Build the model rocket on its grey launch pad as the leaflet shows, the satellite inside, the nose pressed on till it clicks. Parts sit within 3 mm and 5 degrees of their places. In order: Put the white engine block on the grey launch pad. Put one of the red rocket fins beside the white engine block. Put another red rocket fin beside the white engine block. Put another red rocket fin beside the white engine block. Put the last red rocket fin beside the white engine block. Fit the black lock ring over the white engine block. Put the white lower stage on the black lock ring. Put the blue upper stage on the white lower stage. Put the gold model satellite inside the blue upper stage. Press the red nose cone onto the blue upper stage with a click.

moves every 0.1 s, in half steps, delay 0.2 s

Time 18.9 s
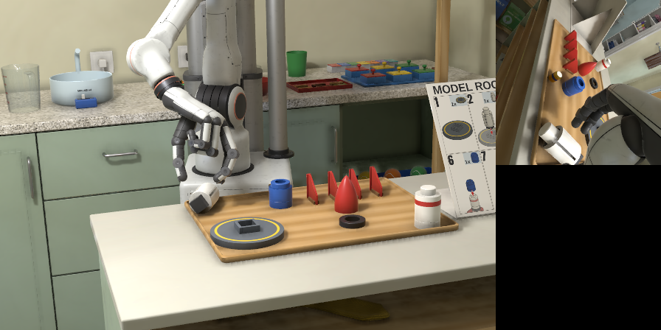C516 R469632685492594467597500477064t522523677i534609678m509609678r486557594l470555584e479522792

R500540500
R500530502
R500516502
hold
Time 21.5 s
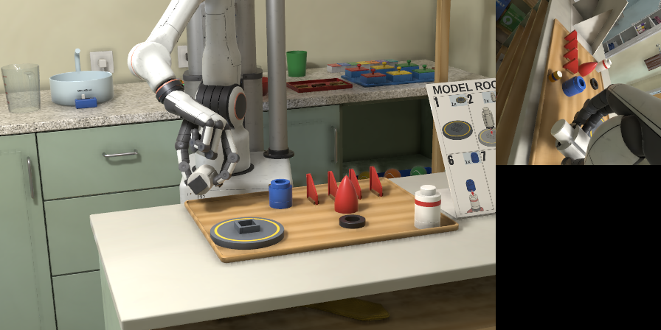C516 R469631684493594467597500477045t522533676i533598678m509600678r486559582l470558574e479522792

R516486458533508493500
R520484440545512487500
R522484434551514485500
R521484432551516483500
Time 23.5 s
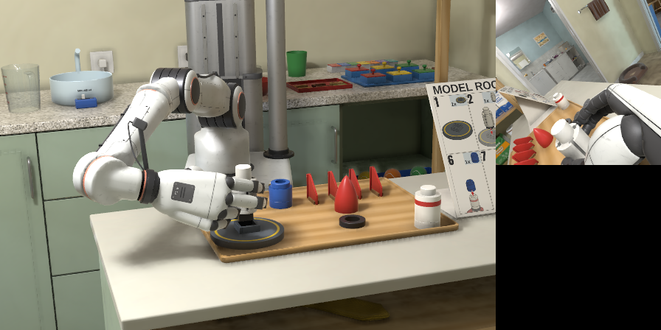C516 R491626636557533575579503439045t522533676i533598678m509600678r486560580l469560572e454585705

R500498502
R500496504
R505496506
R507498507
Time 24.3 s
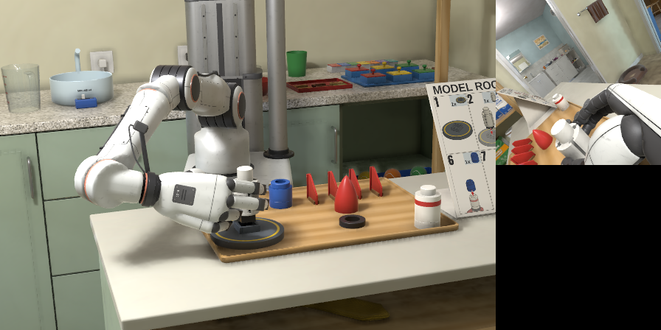C516 R492627637558533575579502438045t522533676i533598678m509600678r486560580l469560572e454584705

R498512502
R500514502
R500512502
R500508502
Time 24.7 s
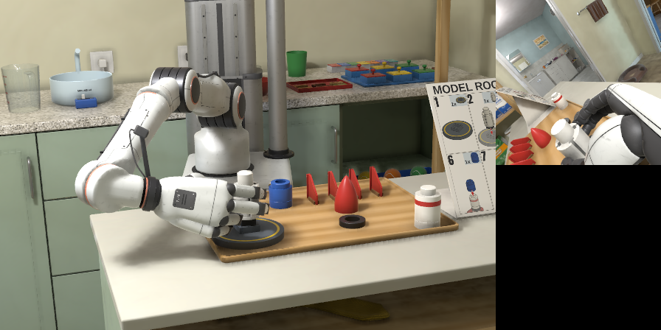C516 R492629637558533575579502438045t522533676i533598678m509600678r486560580l469560572e454585705

hold
R500500502
hold
hold
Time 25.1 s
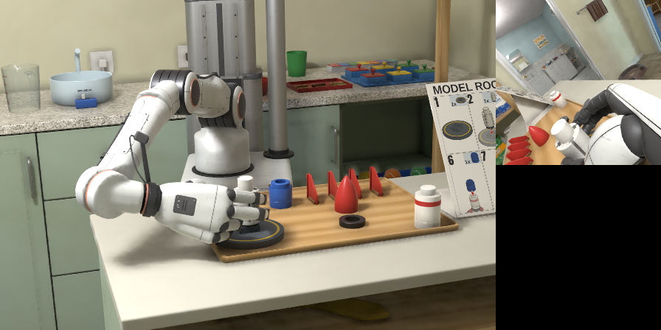C516 R492631637558533575579502438046t522533676i533599678m509601678r486560580l469560572e454586704

R500498502t500515497i499492498m500493498
Rt500503500i500499500m500499500
R500496502t500499500i500501500m500501500
R500492502t500499500i500502500m500501500
R500478502t500499500i500502500m500502500
R500462502t500498500i500502500m500503500
R500446502t500493500i500508500m500507500r500499502l501498503
R500436504r500499505l500498504
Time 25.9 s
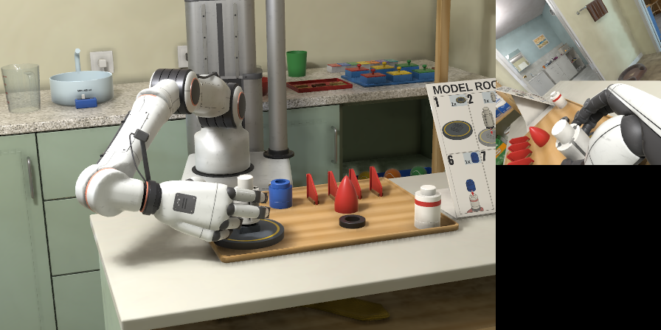C516 R492628637558533575579502438050t522530677i534601678m509603678r486560580l469560572e454584705

R500438504r500496507l501497508
R500448502r500498508l500499505
R500470502r500500506
R500488502r500500506l501500502
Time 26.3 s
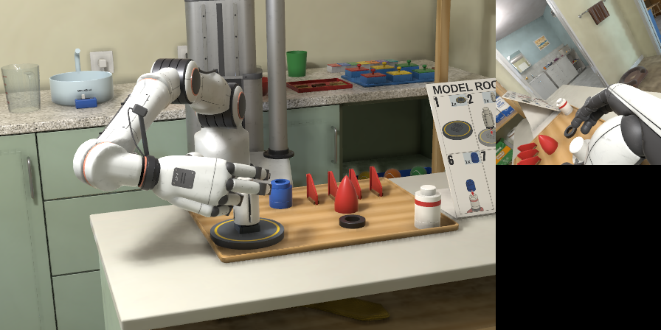C516 R492616637558534574579502438064t521524677i534609678m509609678r486557586l469557578e455579707

Rr500500503l501500502
Rr500500503l501500502
Rr500500502l500500502
hold
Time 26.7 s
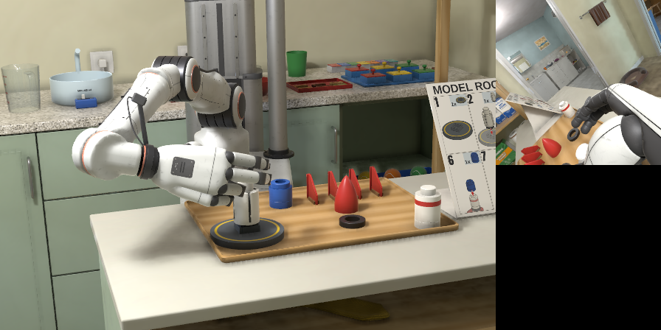C516 R492613637558533575579502438064t522524677i534609678m509609678r486557592l469557581e455578707

R500498504l500499502
Rl501499501
Rl501499501
hold
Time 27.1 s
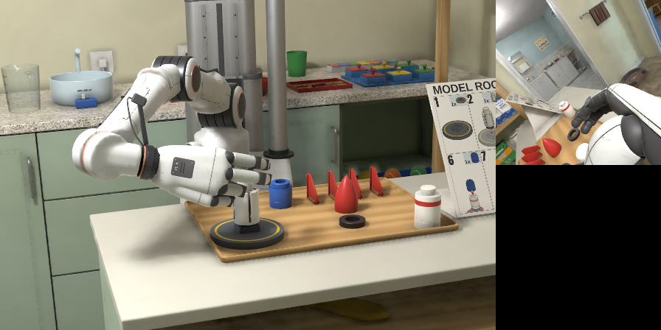C516 R492613637558533575579502438064t522524677i534609678m509609678r486557594l469556584e455578707

hold
R507478513494494505500t500506500i500494500m500494500
R521460526487488509500t500512500i500488500m500489500
R541468544471476515500t500512500i500487500m500488500
R554492563460466520500t500511500i500487500m500488500
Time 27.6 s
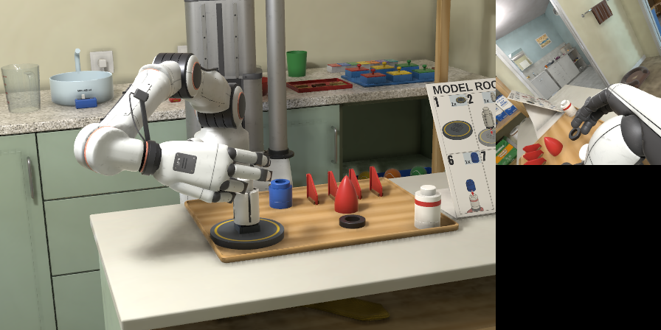C516 R494609640553538575581502442053t522529677i534603678m509604678r486557594l470555584e457573709

R564506574452460521500t500510500i500486500m500488500
R566512580448458519500t500510500i500493500m500488500
R566516582447458515500t500510500i500494500m500495500
R565518584447460511500t500504500m500496500
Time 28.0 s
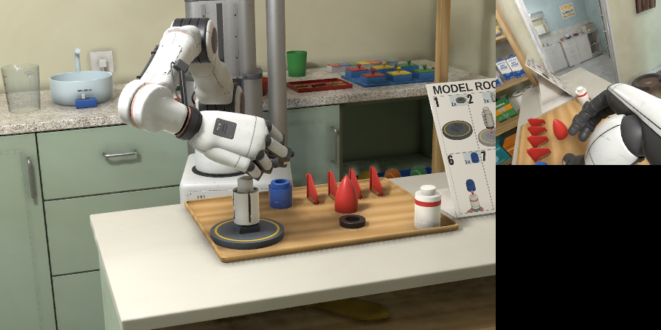C516 R505612655526569568594498466024t522542677i534587679m509588678r486557594l470555584e468553720

R563520584444460506500t500500499m500499500
R561520584444462502500t500505498i499496498m500495498r500500498l500500499
R557522587445462495500t500502500i500499500m500499500r500500499l500500501
R555524585449464493500l500500501
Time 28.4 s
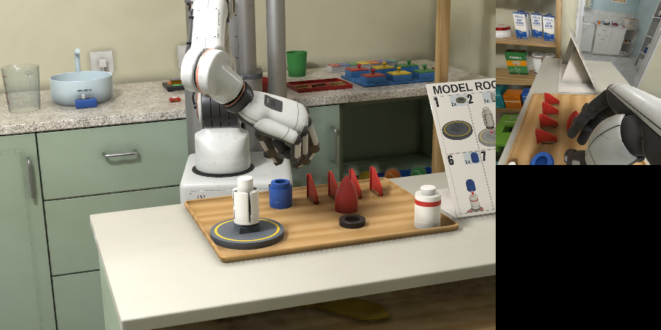C516 R518618671505592539600496497015t522547676i533584678m509584678r486557594l470555584e478534742

R546530574455468490500r500500501
R536538561463474490500
R522542538477484492500i500500499
R510540519491492495500
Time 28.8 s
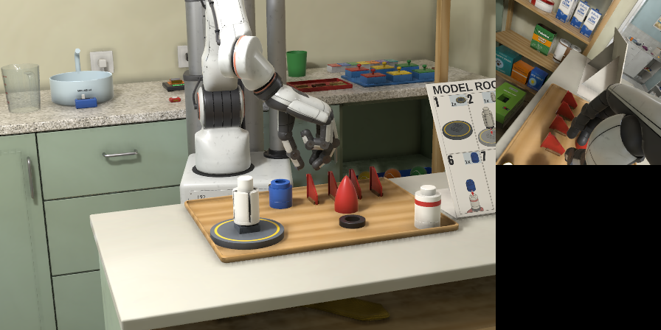C516 R528625685505600506597494524014t522549677i534584679m509584678r486557594l469555585e480525763

R503524506498498496500
R500508502
hold
hold
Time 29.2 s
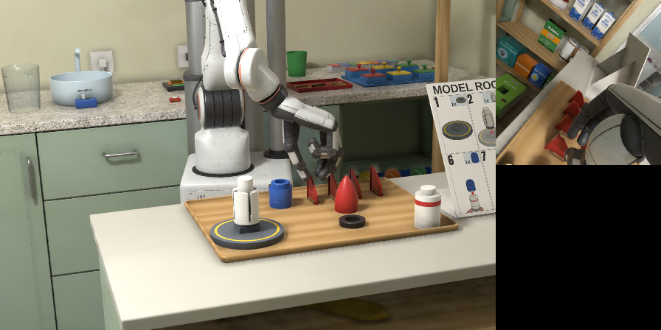C516 R530631687507600502596493527014t522549677i534584678m509584678r486557594l469555585e480525765

R500514496
R501528494502500500500
R502536496
R500536498
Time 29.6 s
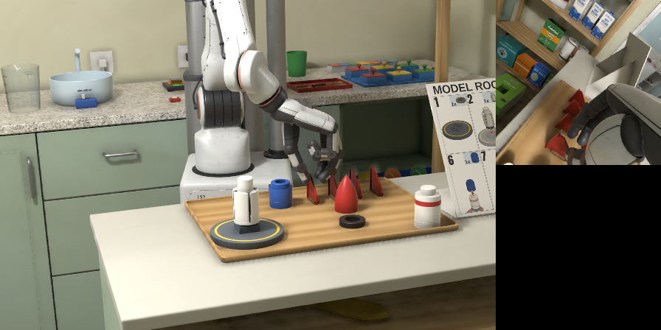C516 R530634687507600503596492527014t522549677i534584678m509584678r486557594l469555585e480526762

R498532500
R498524502
R498512502
hold
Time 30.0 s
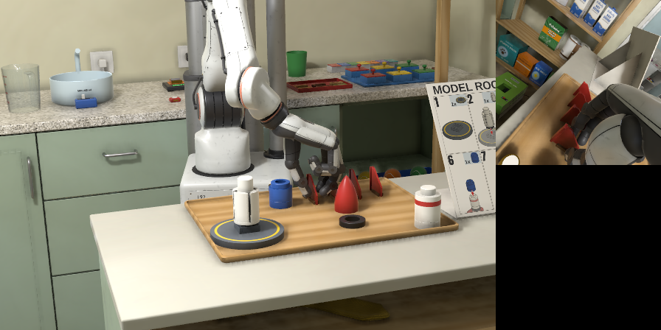C516 R530641686507600503596492527014t522549677i534584678m509584678r486557594l469555585e481527758

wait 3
R498498500
hold
R498498500
hold
hold
Rt500505500i500496500m500495500
hold
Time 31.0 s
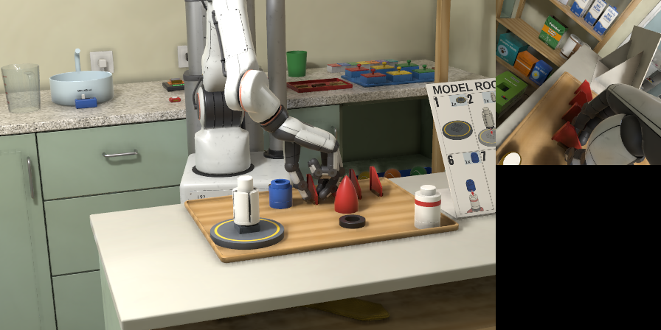C516 R530642686507600503596492527014t522549677i534584678m509584678r486557594l469555585e481527758

Rt500505500i500496500m500494500
Rt499505500i500496500m500494500
Rt499505500i500496500m500495500
Rt500500499i500496500m500499499
